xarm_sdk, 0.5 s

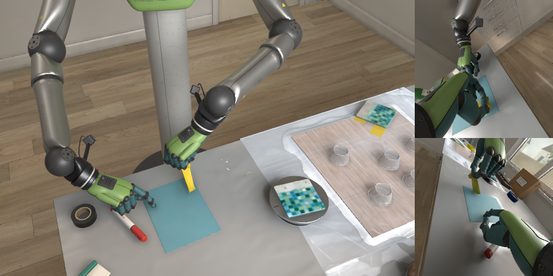R 654 -121 748, 6 17 -98, 27 95 18, 0, tips 32 78 95, 29 109 121, 5 40 64, -10 37 59, -22 37 54. L 572 22 809, 1 -2 -100, -37 93 -3, 0, tips 17 -39 106, 19 -50 108, 7 -45 63, -10 -43 56, -22 -42 51. Camera 1290 41 1598, -72 5 -69, 9 100 -2
right.set_servo_cartesian([654.0, -121.2, 747.8, 169.8, 0.5, 164.1])
right.set_gripper_position(0)
right.move_thumb(32.3, 78.0, 94.6)
right.move_index(28.6, 109.4, 120.8)
right.move_middle(5.1, 40.1, 64.1)
right.move_ring(-9.8, 37.4, 59.0)
right.move_little(-21.9, 37.4, 54.2)
left.set_servo_cartesian([572.0, 22.1, 809.5, -178.5, 0.1, -158.5])
left.set_gripper_position(0)
left.move_thumb(17.0, -38.6, 106.2)
left.move_index(19.3, -49.9, 107.7)
left.move_middle(6.6, -45.1, 62.9)
left.move_ring(-10.2, -42.7, 56.0)
left.move_little(-21.9, -41.6, 51.3)

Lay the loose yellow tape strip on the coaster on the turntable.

right.set_servo_cartesian([653.3, -123.3, 743.9, 170.8, 0.7, 164.0])
right.move_thumb(33.1, 78.2, 94.1)
right.move_index(27.8, 103.9, 122.4)
right.move_middle(5.1, 40.1, 64.0)
right.move_ring(-9.9, 37.2, 59.1)
right.move_little(-21.7, 37.5, 54.1)
left.set_servo_cartesian([576.9, 28.1, 829.0, -178.6, 0.1, -158.5])
left.move_thumb(18.8, -45.6, 102.4)
left.move_index(21.2, -42.5, 102.8)
left.move_middle(6.6, -44.8, 63.7)
left.move_ring(-10.4, -42.3, 56.3)
left.move_little(-21.5, -41.5, 51.3)
